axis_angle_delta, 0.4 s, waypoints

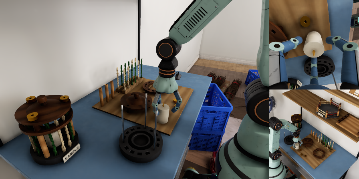R 282 8 872, 0 0 -100, -71 70 0, 66, tips 0 -41 147, 35 20 146, -35 21 147. Base. Camera 103 558 1258, 44 -77 -47, -87 -50 0

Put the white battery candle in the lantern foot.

position: 0.0 0.0 0.0; rotation: -0.38 0.75 -0.55 0.3; gripper: 4.8; thumb: 0.0 0.9 -0.1; index: -0.8 -0.4 -0.1; middle: 0.8 -0.5 -0.1
base: 0.0 0.0 0.0
